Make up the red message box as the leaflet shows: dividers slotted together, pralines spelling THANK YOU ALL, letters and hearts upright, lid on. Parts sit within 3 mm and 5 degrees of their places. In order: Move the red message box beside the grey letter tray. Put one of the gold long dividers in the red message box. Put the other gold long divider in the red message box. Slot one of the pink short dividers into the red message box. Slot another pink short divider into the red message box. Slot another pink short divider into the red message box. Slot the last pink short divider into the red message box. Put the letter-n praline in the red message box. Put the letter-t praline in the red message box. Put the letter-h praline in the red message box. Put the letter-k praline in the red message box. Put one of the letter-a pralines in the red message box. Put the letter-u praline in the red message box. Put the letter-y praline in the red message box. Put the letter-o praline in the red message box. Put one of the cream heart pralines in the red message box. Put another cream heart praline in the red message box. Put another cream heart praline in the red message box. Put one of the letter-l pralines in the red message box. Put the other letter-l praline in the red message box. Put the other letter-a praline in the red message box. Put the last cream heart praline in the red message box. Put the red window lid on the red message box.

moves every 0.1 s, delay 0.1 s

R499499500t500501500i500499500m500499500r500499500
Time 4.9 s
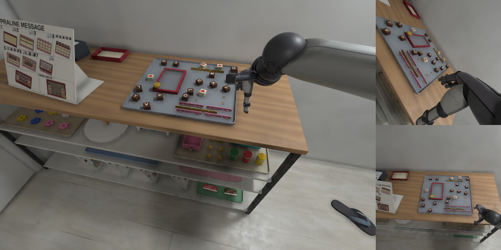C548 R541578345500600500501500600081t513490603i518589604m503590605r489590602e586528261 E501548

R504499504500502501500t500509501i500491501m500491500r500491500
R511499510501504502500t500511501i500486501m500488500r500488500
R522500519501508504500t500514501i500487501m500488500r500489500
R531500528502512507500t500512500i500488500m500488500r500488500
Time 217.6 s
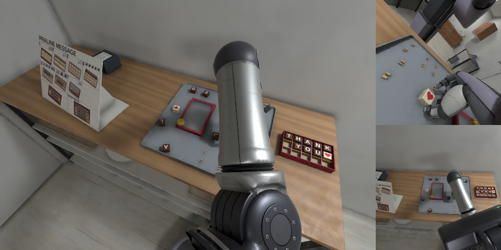C552 R544642347498600497438496422028t512511604i513567605m505537562r492534555e526549326 E454552

R500505499t500505500i500495500
R500510498
R500510498i500495500
R500506499t500504500i500496500
Ri500496500
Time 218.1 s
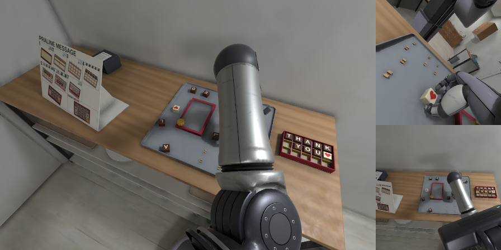C552 R544646347498600497438496422021t512516604i513562605m505537562r492534555e526551326 E454552

R499501499t500503500i500496500
R499500499t500503500i500496500
Rt500504500i500496500
R500498499i500496500
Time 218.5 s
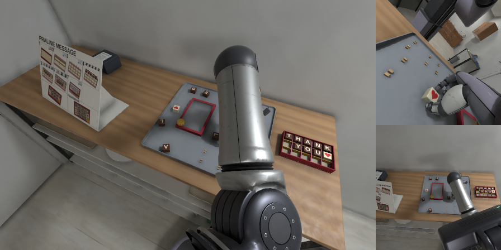C552 R544646347498600497438496422016t513519604i513558605m505537562r492534555e526552327 E454552

R500496499t500501500i500499500
R500492499t500503499i500496499m500500498r500500498
R499487499m500500497
R500478499t501505499i501494499r500500497e499485495
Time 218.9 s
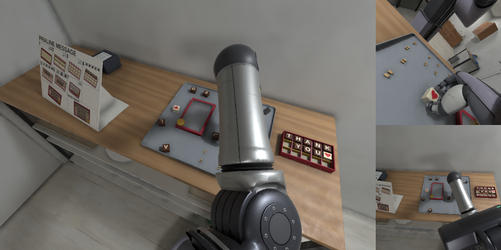C552 R544645347498600497438496422015t513520604i513557605m505537561r492534554e526551326 E454552

R500472499500501500500i501495499m500500497e500481493
R501478499r500500498
R500489499500501500500t500505499m500500498r500501498
Rm500500498
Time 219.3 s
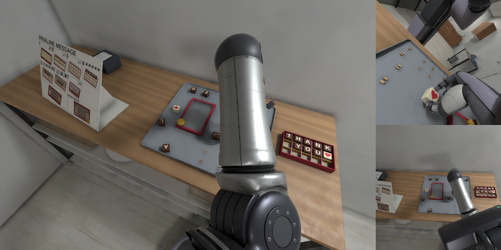C552 R545636347498600497437496422014t513520604i513557605m505537558r492534551e526544324 E454552

R499499499
hold
R500498499500501500500
R504493499500505500500
R508489498500512501500
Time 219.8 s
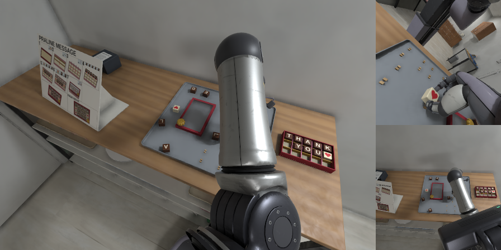C552 R544636347498600497437496423014t513520604i513557605m505537556r492535550e526544324 E454552

R515490497499521501500
R520495497499529502500
R524498497499535502500
R526499496499538502500
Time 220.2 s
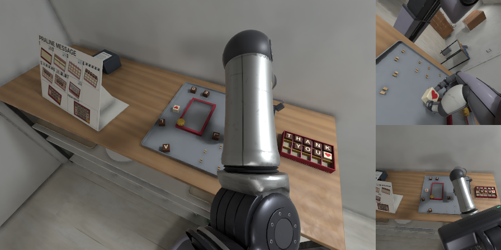C552 R549633346496600497421495439014t513520604i513557605m505537556r492535550e531543323 E454552

R527499496499539502500e529498494
R527499496499539503500
R527500496500539503500
R527500496500539503500
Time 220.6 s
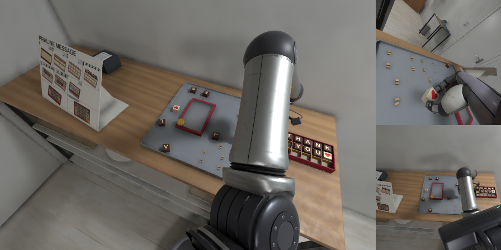C552 R559633346492600499402492483014t513520604i513557605m505537556r492535550e540542321 E454552

R526500496501539502500
R526499496501539502500
R526499495501539502500e515496493
R526499495501539502500e513495493
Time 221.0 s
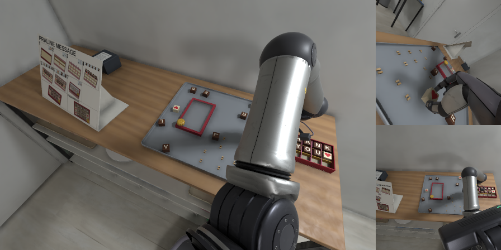C552 R568634345489599504406488532014t513520604i513557605m505537556r492535550e547542319 E454552

R526499496501539502500e511495493
R526500496502539502500
R526499496502539501500
R525499496503539501500
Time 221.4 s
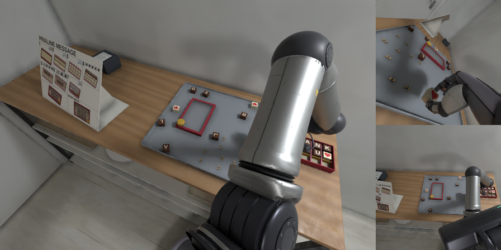C552 R578634343489599511433485573014t513520604i513557605m505537556r492535550e551540317 E454552

R525499496503539500500
R525499496503539500500
R525499496502539500500
R525499496502538500500
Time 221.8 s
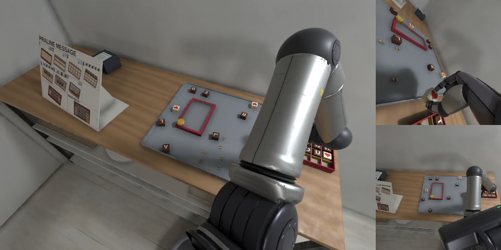C552 R588634343495598518476481595014t513520604i513557605m505537556r492535550e551538316 E454552

R522499497502535500500e499493496
R519500497502532500500
R515504498502525499500
R511508498501519499500
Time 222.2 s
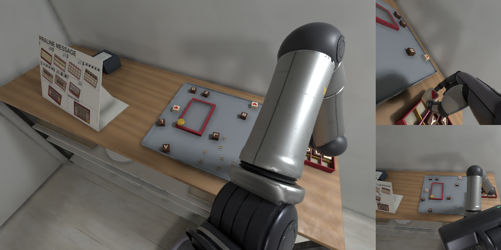C552 R597634342504598521520479596014t513520604i513557605m505537556r492535550e551536314 E454552

R507510499501513499500
R504510499500508499500
R502507499500504500500
R501503499500502500500
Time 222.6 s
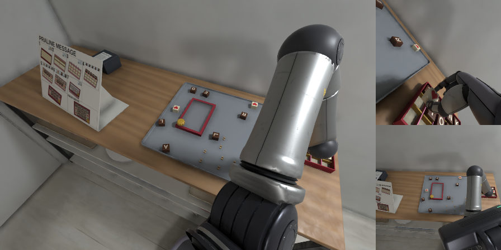C552 R601637341508597521538478590014t513520604i513557605m505537556r492535550e551537315 E454552

hold
hold
R499500500
hold
hold
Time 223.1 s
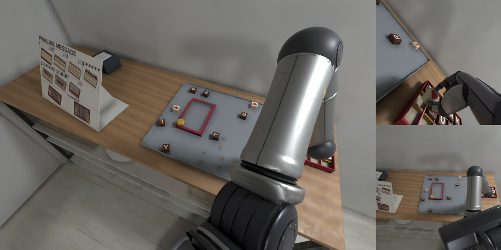C552 R601638341509597520540478589014t513520604i513557605m505537556r492535550e552538315 E454552

hold
hold
R500504500501501499500
R500510500
R500516500501501499500
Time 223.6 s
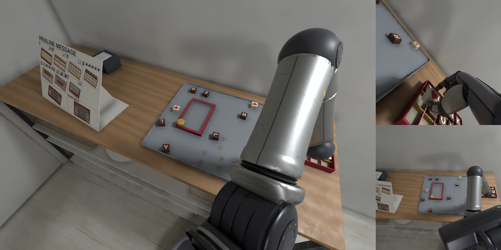C552 R601639341509597521540477589014t513520604i513557605m505537556r492535550e552539315 E454552

R499517500
R499514500
R499509500
R499504500
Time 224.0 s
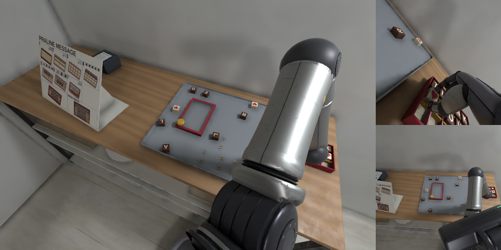C552 R601645341510597521541476588014t513520604i513557605m505537556r492535550e555543316 E454552

R499502499
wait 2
Rt501503500i500496499
R499499500t500501500i500499500
Rt500499500i500501500
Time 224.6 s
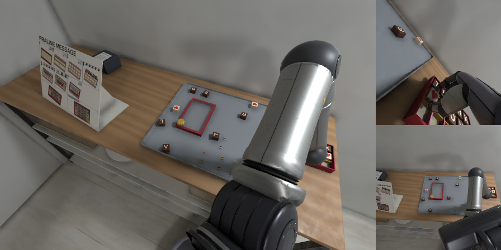C552 R602646341510597521541476588014t513520604i513557605m505537556r492535550e556544316 E454552

R499498500t500498500i500502500
R499494499t500496500i500503500
R499488499t500495500i500504500
R498480500t500494500i500507500m500500503r500499502
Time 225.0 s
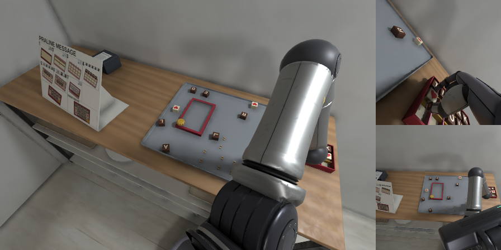C552 R601645341510597521541477588018t513517604i513560605m505537556r492535550e555543316 E454552

R496475502500499500500i500506500m500500504r500499504
R488480505499495500500m500500505
R479489509499491500500r500500503
R464497515498484500500e491490498
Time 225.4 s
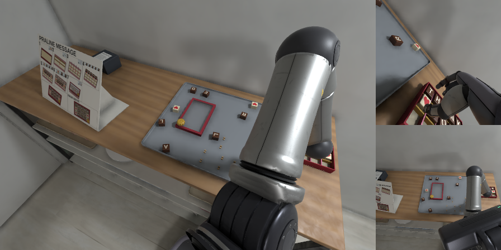C552 R598638343509597521536477590026t512512604i513566605m505536561r492534554e550537316 E454552

R451499521498479501500m500500501
R442499525497475501500
R437499527497473501500
R435499528497473500500
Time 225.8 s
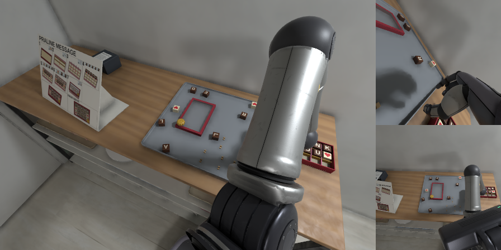C552 R579638351502598519509481598027t512512604i513566605m505536562r492534555e545533315 E454552

R435499528497472500500
R435499528497472500500
R436499528497472500500
R435499528497473499500e489499502
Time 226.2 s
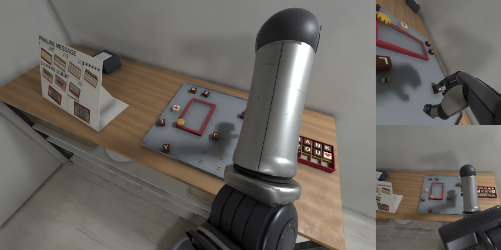C552 R555638362497599515474485595027t512512604i513566605m505536562r492534555e539531316 E454552

R435499528497473499500e489501503
R435498528497472499500
R436498528497472499500
R435498528497472498500
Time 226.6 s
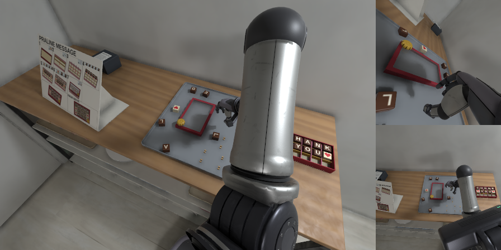C552 R534638371494599510446488584027t512512604i513566605m505536562r492534555e535532317 E454552

R435499528498473498500
R435499528498473498500
R436499528498473498500
R440499525498475498500
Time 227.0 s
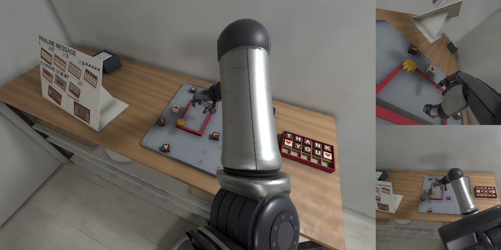C552 R511637382494600505421493561027t512512604i513566605m505536562r492534555e525537321 E454552

R447500521499478498500
R458505516500482498500
R469509512500487499500
R479511508500491500500
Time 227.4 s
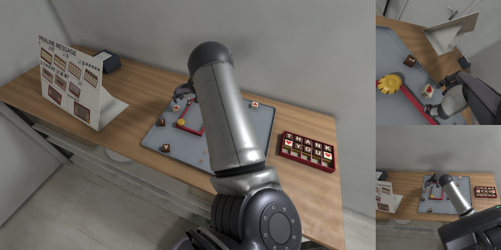C552 R493639389497600502407496537027t512512604i513566605m505536562r492534555e513548324 E454552

R487510504500495500500
R493507502500497500500
R496503501
hold
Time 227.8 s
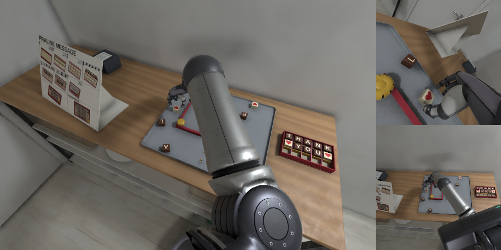C552 R488642391497600501405497531027t512512604i513566605m505536562r492534555e510556326 E454552

hold
hold
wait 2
R500504498t500505500i500495500
R501509497
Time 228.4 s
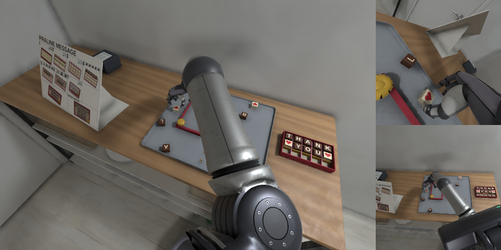C552 R488643391497600501405497531026t513513604i513566605m505536562r492534555e510557326 E454552

R501510497t500505500i500495500
R501507498t500504500i500495500
R500503499t500504500i500495500
Ri500495500
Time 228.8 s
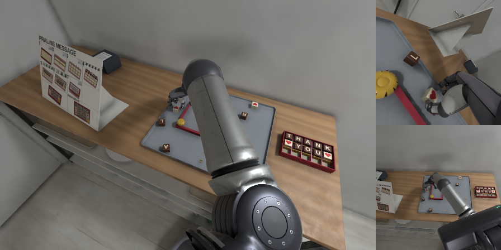C552 R488646391497600501405497531018t513518604i513560605m505536562r492534555e510559326 E454552

Rt500503500i500495500
Rt500499500i500499500
R500498499t500504499i500495498m500500499r500500499
R500496499m500500497r500500498
R500492499t500506499i500495499r500500497
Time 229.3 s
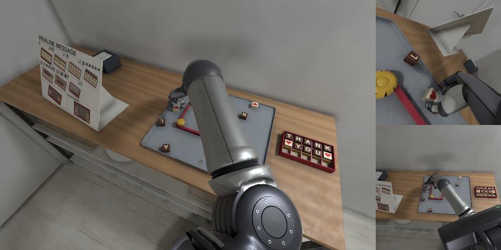C552 R488646391497600501405497531015t513519604i513557605m505536562r492534555e510559326 E454552

R500487498m500500497
R501478498m500500497r500500498
R502472497500501500500r500501498
R502477498
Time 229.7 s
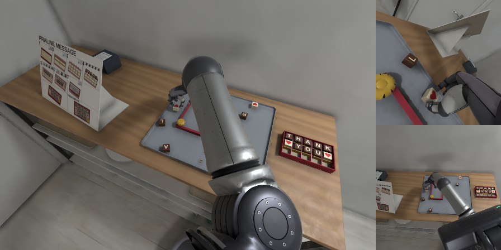C552 R488642391497600501405497531014t512519604i512556605m505537558r492534552e509556326 E454552

hold
hold
hold
R508493495501505500500e508486498
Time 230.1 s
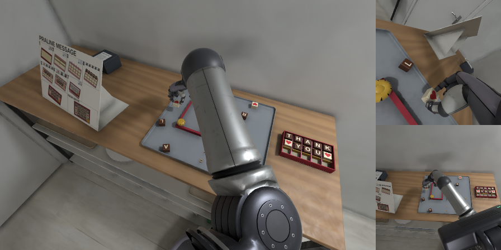C552 R489636391497600501405497532014t512519604i512556605m505537557r492535551e509552325 E454552

R517487490501512501500e512473494
R532488482501521502500
R543493476501528502500
R552497472502533502500
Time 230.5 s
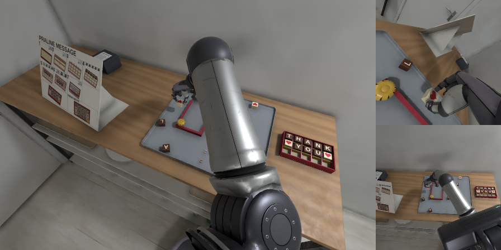C552 R494634388496600502410495544014t512519604i512556605m505537557r492535551e513544323 E454552

R555499470502536502500
R556500469501537502500
R556501468501537501500
R556501468501537501500
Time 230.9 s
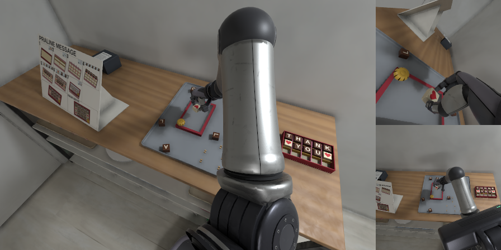C552 R513633379494600507438491578014t512520604i512556605m505537557r492535551e526531317 E454552

R556500469502538500500
R557499470503538500500
R557499471503538500500e481499499
R557499471503538500500
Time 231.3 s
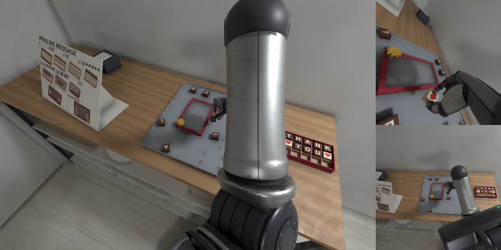C552 R534634367497599511480488597014t512520604i512556605m505537557r492535551e525526313 E454552

R556499472503538499500
R556499471503538499500
R555499471503538498500
R555499471503538498500
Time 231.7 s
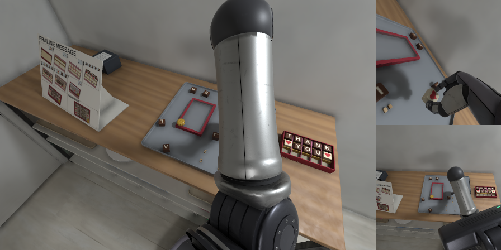C552 R555633357504599515527485595014t512520604i512556605m505537557r492535551e521527314 E454552

R555499472502537498500
R555500472502538498500
R556500472502538498500
R556499473502538497500
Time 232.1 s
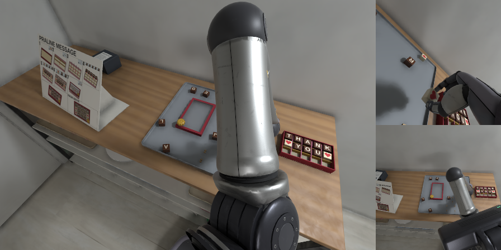C552 R576634346512598513567482572014t512520604i512556605m505537557r492535551e520531317 E454552

R556499473502538497500
R555499473501537497500
R555500473501537497500
R556500473501538497500
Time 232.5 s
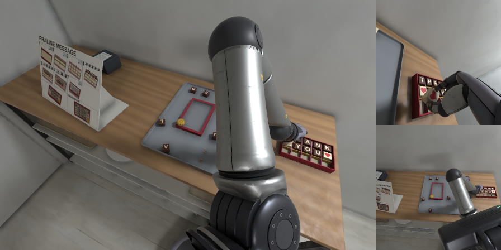C552 R597634336520598507592478533014t512520604i512556605m505537557r492535551e522537321 E454552

R555499474500537497500
R551499476500534497500
R545500479500530497500
R536504483500524497500
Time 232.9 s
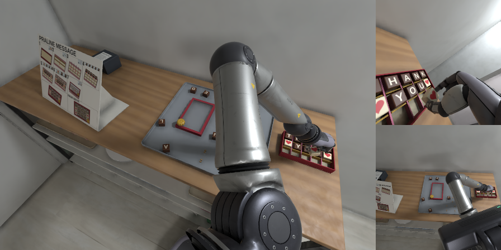C552 R617634326524597497596475488014t512520604i512556605m505537557r492535551e524552327 E454552

R527507487499519498500
R518510491499512499500
R511509494500508499500
R506507496
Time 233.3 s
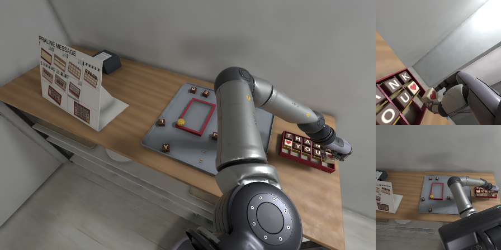C552 R628636320525596490589473464014t512520604i512556605m505537557r492535551e529566329 E454552

R503504497500502499500
hold
hold
R499499500
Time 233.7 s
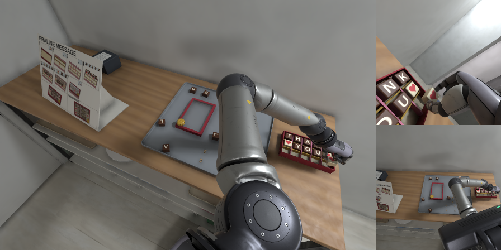C552 R630638319526596489588472461014t512520604i512556605m505537557r492535551e530570329 E454552

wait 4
R498503501500500499500
R498508502499500498500
R498514501
R499518500
